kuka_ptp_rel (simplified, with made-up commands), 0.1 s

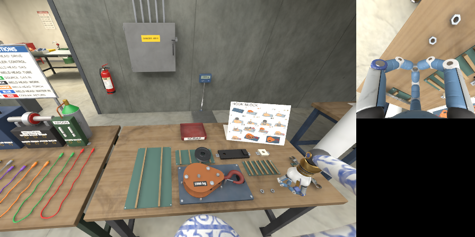R joints 91 61 59 88 -56 64 -36, 360 -431 38, 1 1 -100, 96 28 1, 12, tips 0 -14 132, 12 6 132, -12 7 131. Torso joints 575. Base. Camera 27 150 742, 80 0 -60, -1 -100 0

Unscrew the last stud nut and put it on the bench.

PTP_REL {A1 -0.47, A2 1.24, A3 -0.87, A4 0.05, A5 -1.30, A6 -1.14, A7 4.54}
GRIP(0.0)
